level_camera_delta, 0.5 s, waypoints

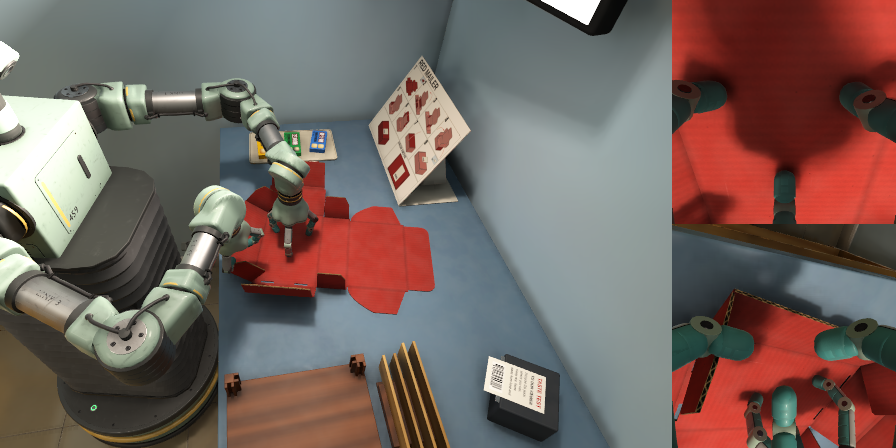R -202 790 626, -6 94 34, 10 -34 94, 44, tips 0 -30 132, 26 15 133, -26 15 133. L -75 854 723, 0 100 0, 89 1 45, 86, tips 0 50 146, 44 -25 146, -45 -26 146. Base. Camera 870, 4 74 67, 100 -5 0

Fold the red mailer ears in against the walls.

R569494501499499491501t500500500i500500500m500500500 L499518502500500501487t500496500i494503500m506504500 B500500500
